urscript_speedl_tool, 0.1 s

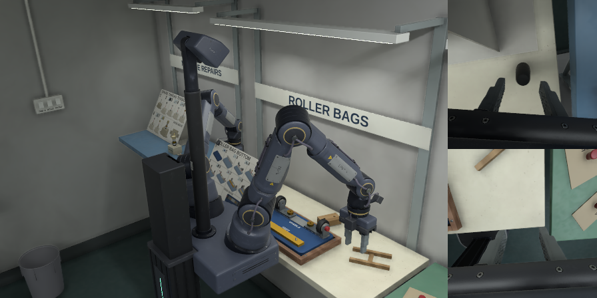R 383 847 1165, 0 100 0, 57 0 -82, 50. L 9 943 2031, 0 100 -1, -31 1 95, 52. Base. Camera 1030, -2 38 92, 100 6 0

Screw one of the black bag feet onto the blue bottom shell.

speedl(in_tool([0.000, 0.000, 0.000, 0.00, 0.00, 0.00]), a=5) # right
rq_move(139) # right
speedl(in_tool([-0.004, 0.004, 0.004, 0.00, 0.00, 0.00]), a=5) # left
rq_move(134) # left
set_base([0.000, 0.000, 0.00])
